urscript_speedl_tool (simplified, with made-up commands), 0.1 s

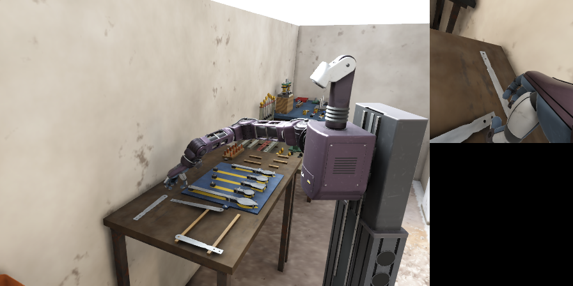R -156 577 1085, 1 100 -1, -98 1 -18, 20, tips 13 16 90, 14 62 91, 5 37 62, -9 34 55, -18 33 50. Base. Camera 1462, 0 32 95, 100 -1 0

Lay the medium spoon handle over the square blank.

speedl(in_tool([0.035, 0.123, 0.007, 0.08, -0.03, 0.70]), a=5)
rq_move(191)
set_thumb([0.000, 0.000, 0.000])
set_index([0.000, 0.000, 0.000])
set_middle([0.000, 0.000, 0.000])
set_ring([0.000, 0.000, 0.000])
set_little([0.000, 0.000, 0.000])
set_base([0.000, 0.000, 0.00])
